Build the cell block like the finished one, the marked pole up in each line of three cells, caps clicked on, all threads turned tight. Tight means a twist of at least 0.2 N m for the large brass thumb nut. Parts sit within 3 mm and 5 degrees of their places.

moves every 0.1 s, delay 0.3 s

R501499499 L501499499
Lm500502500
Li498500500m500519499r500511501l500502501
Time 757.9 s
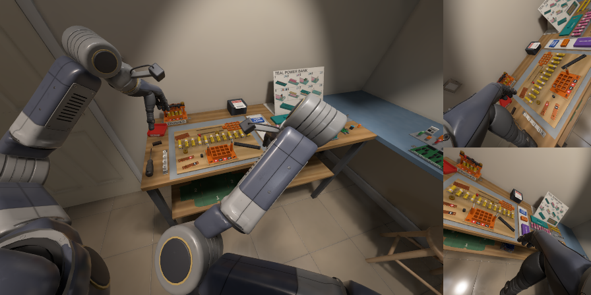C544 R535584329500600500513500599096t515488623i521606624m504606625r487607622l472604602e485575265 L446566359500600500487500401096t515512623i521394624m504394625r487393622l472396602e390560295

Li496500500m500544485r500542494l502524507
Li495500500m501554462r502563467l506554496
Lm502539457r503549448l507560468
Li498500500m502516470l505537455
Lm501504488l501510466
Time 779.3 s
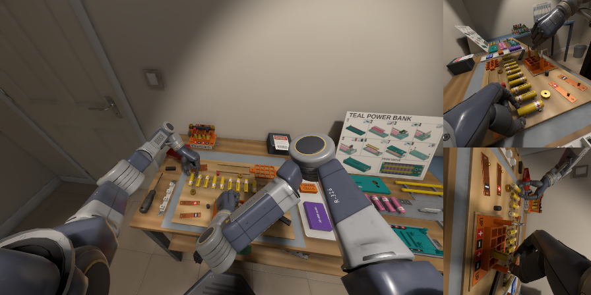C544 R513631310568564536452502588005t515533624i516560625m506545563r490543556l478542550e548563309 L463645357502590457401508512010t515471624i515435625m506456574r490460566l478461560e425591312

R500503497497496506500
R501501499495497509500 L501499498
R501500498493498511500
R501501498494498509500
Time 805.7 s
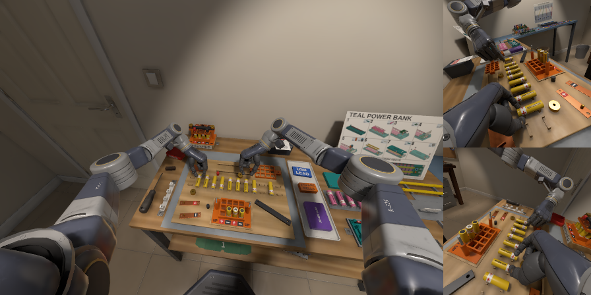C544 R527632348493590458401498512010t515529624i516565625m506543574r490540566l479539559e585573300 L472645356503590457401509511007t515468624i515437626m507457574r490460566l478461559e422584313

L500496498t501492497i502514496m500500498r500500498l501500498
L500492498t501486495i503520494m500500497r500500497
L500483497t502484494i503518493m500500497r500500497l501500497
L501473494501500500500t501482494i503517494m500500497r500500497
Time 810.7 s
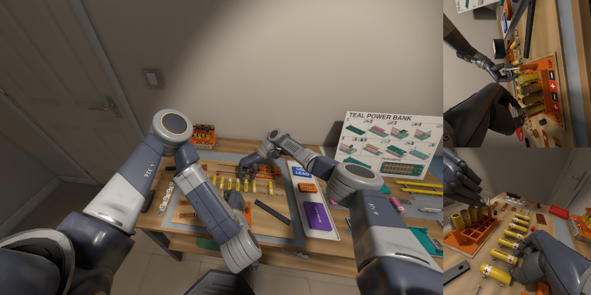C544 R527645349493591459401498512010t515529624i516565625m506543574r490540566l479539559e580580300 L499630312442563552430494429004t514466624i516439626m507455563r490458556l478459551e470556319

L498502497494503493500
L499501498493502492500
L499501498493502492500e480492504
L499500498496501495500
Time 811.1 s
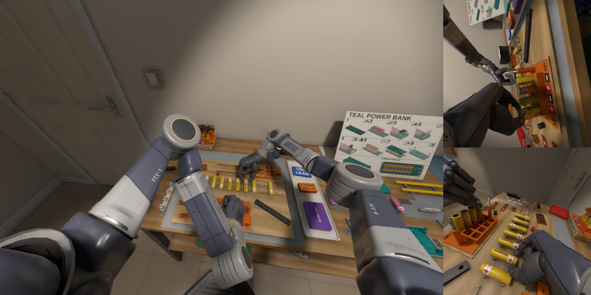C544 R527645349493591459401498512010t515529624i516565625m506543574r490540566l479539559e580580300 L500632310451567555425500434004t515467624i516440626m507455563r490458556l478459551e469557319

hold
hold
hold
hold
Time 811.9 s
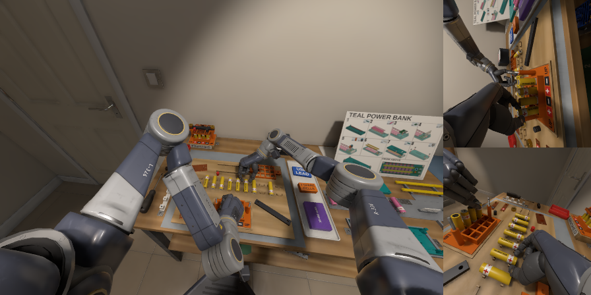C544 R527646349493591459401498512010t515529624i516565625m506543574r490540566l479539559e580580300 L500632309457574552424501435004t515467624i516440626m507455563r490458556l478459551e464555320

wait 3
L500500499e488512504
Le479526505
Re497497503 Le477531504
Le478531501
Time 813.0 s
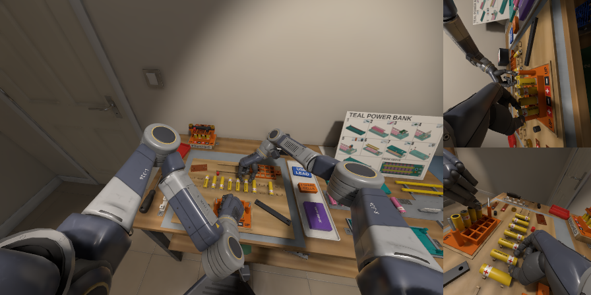C544 R527645348493591459401498512010t515529624i516565625m506543574r490540566l479539559e581579300 L500632309457574552424501435004t515467624i516440626m507455563r490458556l478459551e453571321

Rt500499500i500497501e498505499 Lt500502500i500498500r500501500
Lt500503500i500497500
Ri500496500e497509498
Rt500504499 Li500498500m500500501
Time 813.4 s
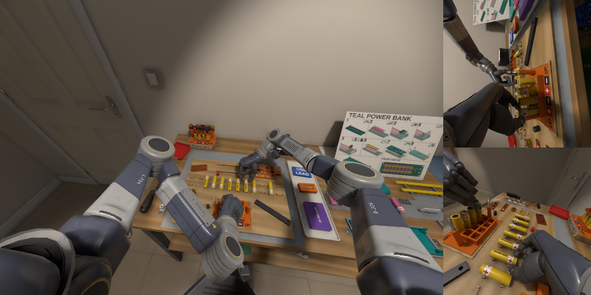C544 R527646349493591459401498512007t515531624i516562625m506543574r490540566l479539559e580580300 L500633309457574552424501435007t515468624i515438626m507455563r490458556l478459551e451575321

Rt501511498i501491497m500500498r500500498l500500498 Lm500500502r500502503l501502502
Rt502517495i503486494m500500497r500500497l501500497 L500496499m500501507r500501506l501502505
Rt502518494i503484493m500500497r500500497 L500491499m500501505
Rt502518494i503484494m500500497r500500497l501501497 L500482500m500502505r500500503
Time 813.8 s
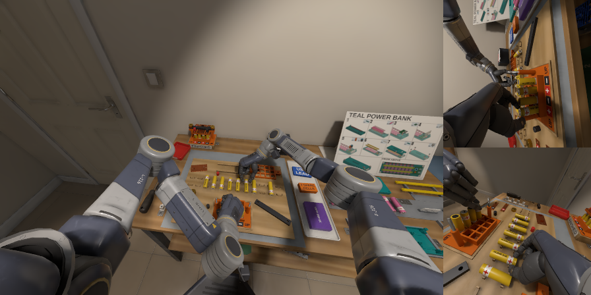C544 R527645349493591459401498512007t515530624i516560626m506543574r490540566l479539559e580582299 L500633309457574552424501435011t515471624i515435626m507455563r490459556l478459551e451575321

Rt501517495m500500497r500500497 L499474502m499501504r500500502l500500502
R500495498m500500497r500500497l500500498 L498474506498502498500r500500502
R500490498m500500497r500500497l500500498 L498480510495505497500m500500502r500500502l500500502
R499481496 L495491517490508494500i500501499m500499502r500500502e440480496
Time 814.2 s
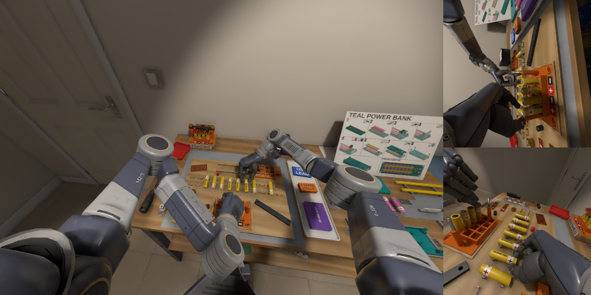C544 R527645349493591459401498512004t515532624i517559625m506544570r490540562l479540556e580582299 L500627310457574552424501435010t515471624i515434626m507458570r490460562l479461556e449572321

R498472493501501499500t502516495m500500497r500501498l500501498 L493501523486512491500r500500502l500500502e420482484
R499470491505505498500 L491505527483514490500
R499474489510509496500t504516495m500500497r500501498l500501498 L490507529481516489500m500499501
R500478486514512495500 L491506528481515489500
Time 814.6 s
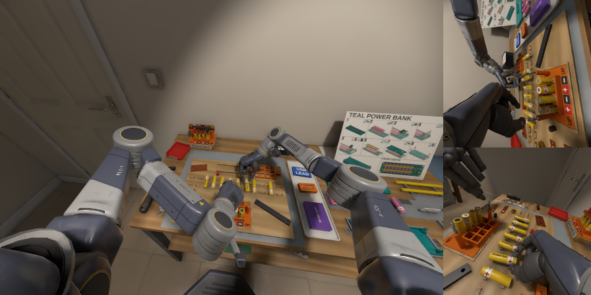C544 R526639348493591459401498512004t514533624i517559625m507544567r490540559l479540553e585579298 L499621316467582546418499442010t515471624i516435625m506457573r490460565l478461558e425564319

R499480484517514494500 L493505525483513491500
R498480482518516493500m500501499r499502499l500501500e519491486 L495504522484512493500e482488485
R496480480519517491500e525461480 L495504520486510494500
R494481479519517490500 L494504520487509495500
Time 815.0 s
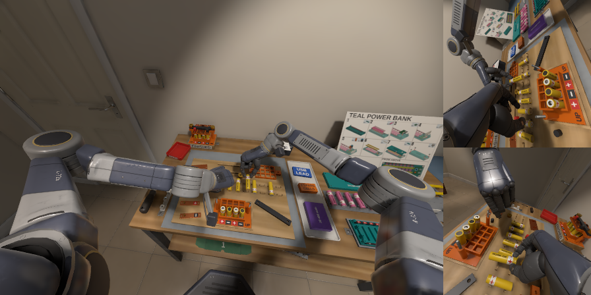C544 R527629344495597476404502527004t515532624i517559625m507544563r490541557l478541551e603573288 L496624327488596526407498462010t515471624i516435625m506456574r490460566l478461559e400557305

R493485479515515491500 L493506522484512496500e504530503
R491488481512513491500 L494507524480514496500
R492489484511512490500e486477510 L495508524479515497500
R491488485512513489500t504517495 L495508525481515498500
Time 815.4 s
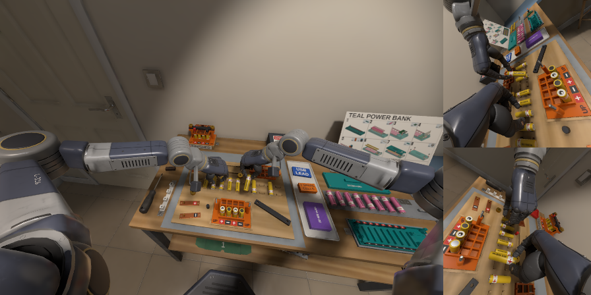C543 R525621337508600504414504551004t515532624i517559625m507545563r490543556l478542551e609553282 L493627337498600505403499477010t515471624i516435625m506456574r490460566l478461559e398562304

R489487483513515487500 L496507523482513498500
R487486481514517484500 L496506521484512499500
R485487482513518484500 L496504517488509500500
R484488484511516485500 L497503511492506500500
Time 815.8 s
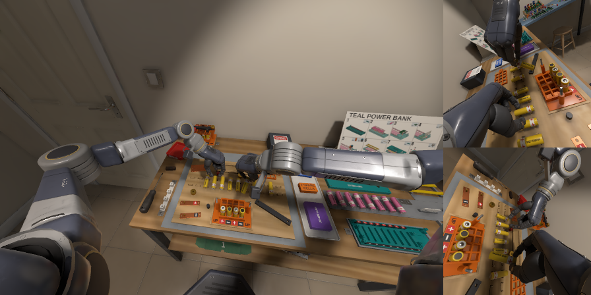C544 R522616330526595519427507568004t516532624i517559625m507545563r490543556l478542551e600543289 L492630347500597474400500500010t515471624i516435625m506456574r490460566l478461559e412574312

R487496486508512487500 L498502505496503501500
R492507487506509491500 L499500500499501501500
R496517487503505495500e470510511
R499524488e481513507 L500499499
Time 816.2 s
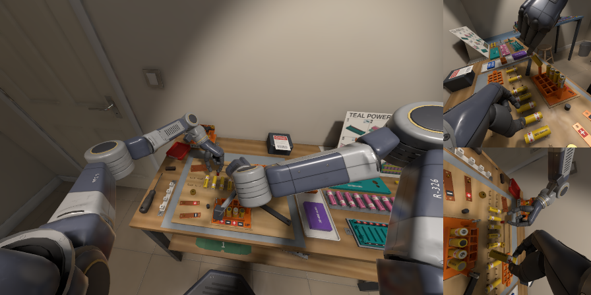C544 R517610323552581526447507584004t516533624i517559626m507545563r490543556l478542551e574539302 L490632353497591458401502512010t515471624i516435625m506456574r490460566l478461559e425575317

R501523490
R501517493
R501509496
hold
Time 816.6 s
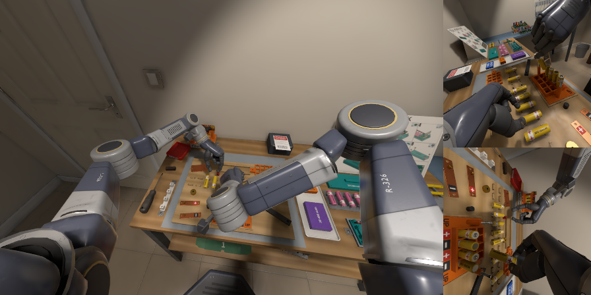C544 R516618318559576526453507588004t516533624i517559626m507545563r490543556l478542551e565544306 L490632353496591458401502512010t515471624i516435625m506456574r490460566l478461559e426575317

hold
hold
hold
hold
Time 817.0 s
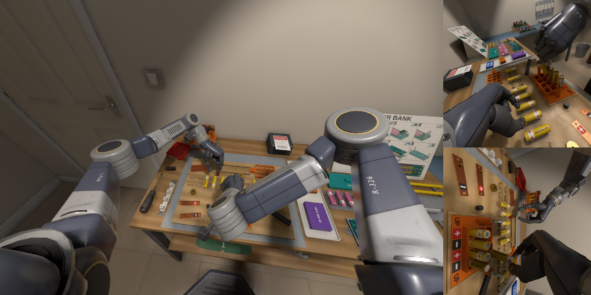C544 R516622317559577526453507588004t516533624i517559626m507545563r490543556l478542551e564546307 L490632353496591458401502512010t515471624i516435625m506456574r490460566l478461559e426575317

L501499498
R501500499
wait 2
R500501499501500500500 L501500499
R499508498503501498500 L501504499
R498515497505501497500 L501509498
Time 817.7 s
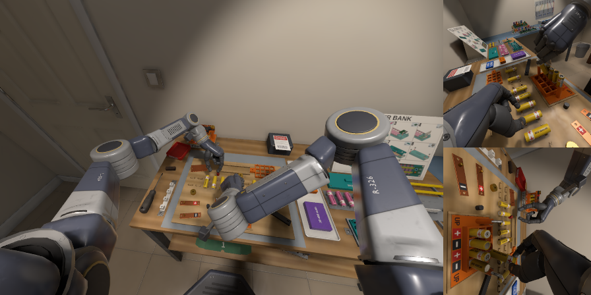C544 R516622317559577526453507588004t516533624i517559626m507545563r490543556l478542551e564546307 L490632353496591458401502512010t515471624i516435625m506456574r490460566l478461559e425575317

R497513497504500497500 L500517499
R498509497 L501522499500501500500
R499507498e497503501 L502521499
R501506499e498502500 L501517499
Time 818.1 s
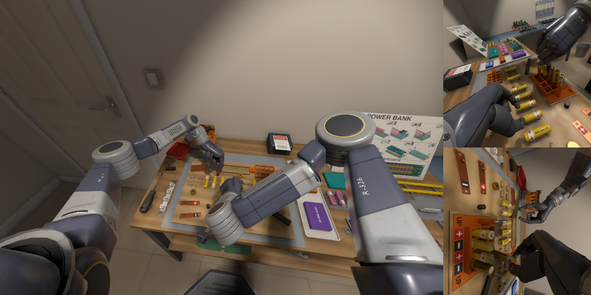C544 R515626317561574529454504588004t516533624i517559626m507545563r490543556l478542551e558551308 L490635353496591458401502512010t515471624i516435625m506456574r490460566l478461559e427578317

R501505500502500499500e497502501 L500512499
R501503500503500497500e493502501 L500508498
R498502497505500494500
R495503495508500491500
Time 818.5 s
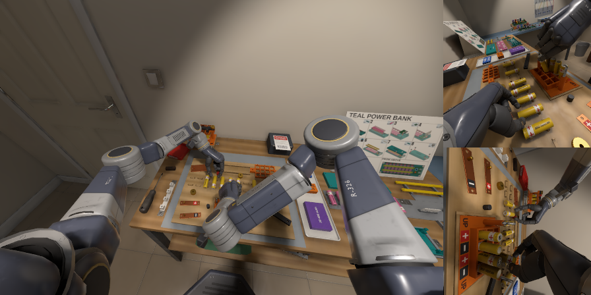C544 R515629317562573530454504588004t516533624i517559626m507545563r490543556l478542551e556552308 L491644353496591458401502513010t515471624i516435625m506456574r490460566l478461559e430582317

R494504493509498489500 L500499499
R494504492508496490500
R495504493505495496500
R496503494501494503500
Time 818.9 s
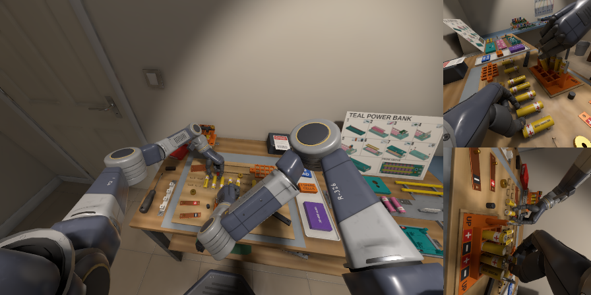C544 R514631316569562536453500588004t516533624i518559626m507545563r490543556l478542551e544556308 L491645353496591458401502513010t515471624i516435625m506456574r490460566l478461559e430582317

R499502496496495508500
R501500498493497511500e524490502
R501500498493497512500t504517494i501484494
R501501498493497512500
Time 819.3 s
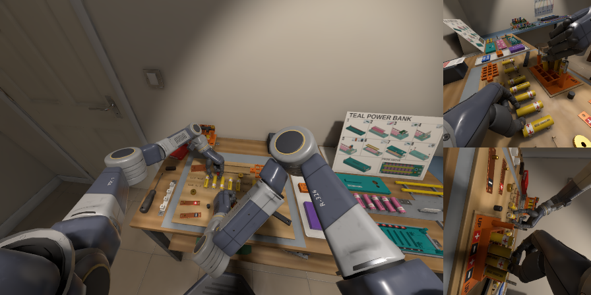C544 R512632314568558545446497584004t516533624i517559626m507545563r490543556l478542551e543557308 L491645353496591458401502513010t515471624i516435625m506456574r490460566l478461559e431582317

R500500499495498508500
R500500499
hold
hold
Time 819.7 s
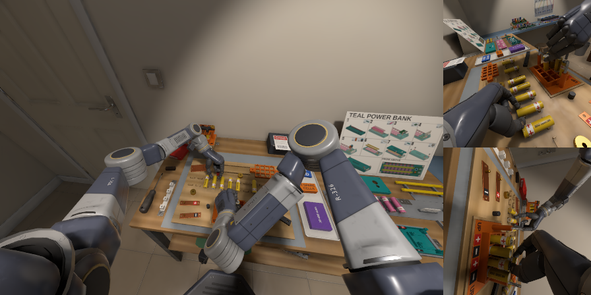C544 R511632314555573541443497582004t515533624i516559625m507545563r490543556l478542551e553554309 L491645353496591458401502513010t515471624i516435625m506456574r490460566l478461559e430582317

Re504505500
Re512518500
Re520530499
Re521534497
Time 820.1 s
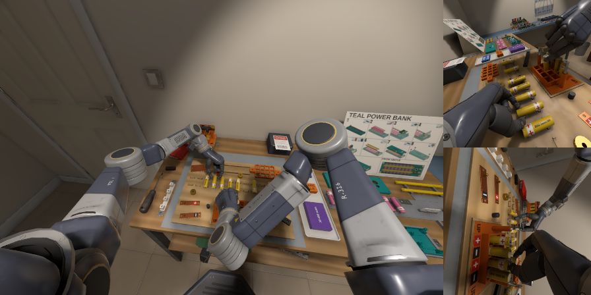C544 R511632314554574540443497582004t515533624i516559625m507545563r490543556l478542551e554555309 L491645353496591458401502513010t515471624i516435625m506456574r490460566l478461559e431582317

Re519534495
R500501499t504515495i502486495e519533494 Lt500499500
Rt502507498i501493498e512522495 Lt500496500i500503500
Rt500499500i500501500e504504499 L500499499501500500500
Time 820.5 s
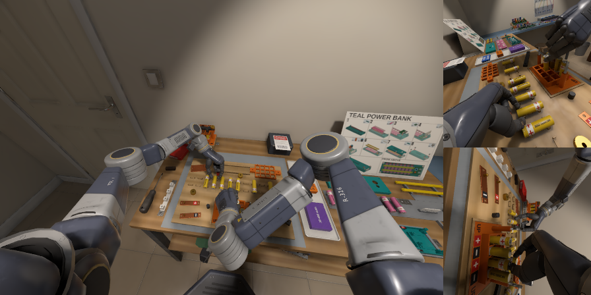C544 R511632314554574540443497582004t515533624i516559625m507545563r490543556l478542551e562568308 L491645353496591458401502513010t515471624i516435625m506456574r490460566l478461559e430582317

Rt500498500i500502500 Lt500496500i500503500
Rt501497500i500503500 L500500498500500500500t500501500i499500500
R501497499t501497500i499503500 Lt501494498i501506498m500500499r500500499l501500499
R501492499 Lt501489496i502511496m500500497r500500497l501500497
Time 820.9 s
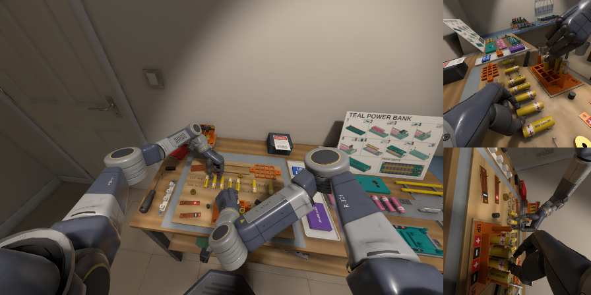C544 R511632314554574540443497582006t514532624i515561626m507545563r490543556l478542551e564573307 L491645353496591459401502513006t515468624i516437625m506456574r490460566l478461559e430582317

R501483500i500501500e503490501 L500496499t501491498i501508498
R501474502i500501500m500499504r500500503l501498502e506483502 L500490498m500500497r500500497l501500497
R504474504498498502500r500499504l500499503 L500480496i501508498m500500497r500500497
R509480507495496504500m500498505r500498507l501498505 L500471493501499500500t501491497i502510497m500500497l501499498
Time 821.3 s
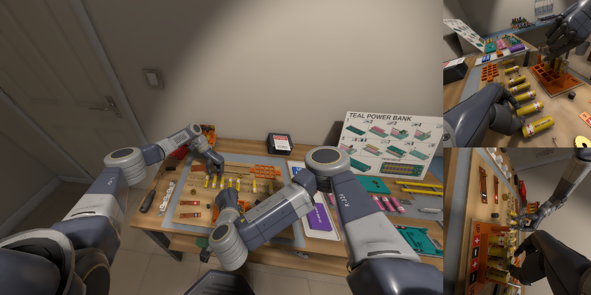C544 R511630313554574540443497582010t515529624i515564626m507545563r490543556l478542551e565571307 L491645353496591458401502513004t515466624i516439625m506456572r490460564l479461557e430582317

R517490511492492507500m500500506l500499504 L501470491505496501500t501490497m500500497r500500497l500500498e473484494
R524499514489488511500r500501503l500500502 L502473488511491501500t501489497i502511497m500500497l500500498e462483489
R529505515486486514500m500500503r500500502l500500502 L502477485515487502500t501487496i502513496m500500497r500499497l500500498
R530507516484485515500m500500502r500500502e577493438 L503479483518485502500t501486495i501514495m500500497l500499498
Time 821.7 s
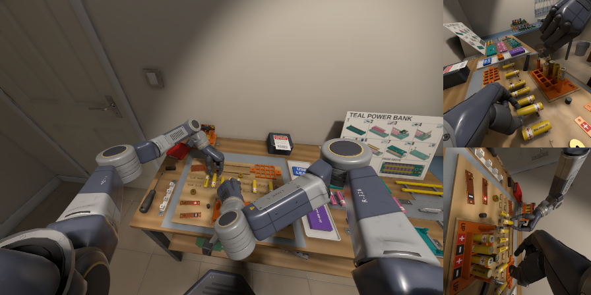C544 R515620317546580538438499578010t515528624i515565626m507543569r490541563l478540556e580563303 L491634351497592462401501511004t515466624i516439625m507456568r490460560l479460554e422577316

R529506518484485514500m500500502r500499502e556490442 L504480481520485503500t502484495i502515495m500500497e478490489
R526505518486487512500l501500501e535487456 L505482480520485504500i502516495m500499498r500499499l500499499e474466485
R523504517487489511500m499501502e520494471 L506483480519484504500i503516494l500499499e487469493
R520504515488490509500e511501483 L506486480516486504500r499499499e495453495
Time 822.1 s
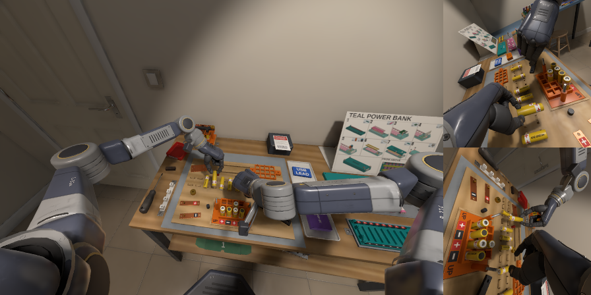C544 R525624323525593527424501565010t515528624i515565626m507543572r490541565l478540558e611558280 L491626347498599483400497491004t515466624i515439625m507456565r490459558l479460552e403570308

R518504514489491507500l500499501e505510492 L507487481514488504500e507448501
R521505516486489507500e501532497 L508488479515487508500e516470508
R525507518482486508500l500500501e494543506 L512487478516485509500t502483494r500499499l500499500e525488516
R526508519481485508500e486532517 L513486481517484510500
